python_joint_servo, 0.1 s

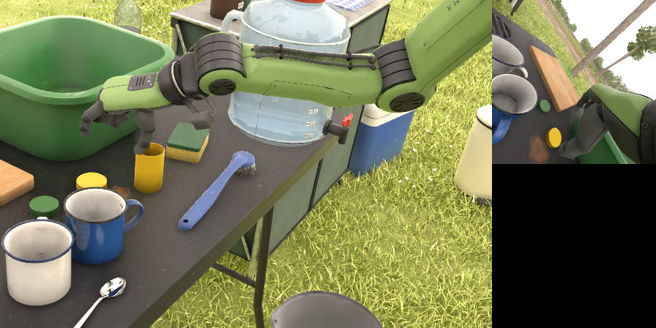R joints 5 33 93 -53 20, 539 -438 124, 15 -35 -92, 95 -22 24, 47, tips 15 5 124, 15 89 125, 6 44 75, -10 40 66. Torso joints 755. Camera 644 432 610, -31 -81 -50, -95 27 14
arm.servo_j([0.079, 0.568, 1.621, -0.927, 0.350])
arm.gripper.move(0.047)
arm.move_thumb(0.015, 0.005, 0.124)
arm.move_index(0.015, 0.089, 0.125)
arm.move_middle(0.006, 0.044, 0.075)
arm.move_ring(-0.010, 0.040, 0.066)
torso.move(0.755)

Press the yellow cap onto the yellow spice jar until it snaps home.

arm.servo_j([0.241, 0.509, 1.339, -0.901, 0.214])
arm.move_index(0.014, 0.090, 0.125)
